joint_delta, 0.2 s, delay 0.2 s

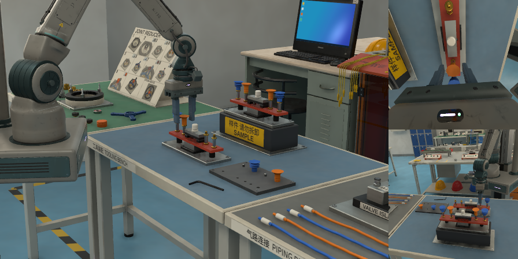R joints -47 30 -29 116 22 39 65, 471 177 96, 0 -1 -100, -87 -49 0, 44. Torso joints 506. Base. Camera 357 -1750 591, 7 96 -27, 100 -8 0

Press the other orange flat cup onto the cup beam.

R518477484483479538487500 B500500500
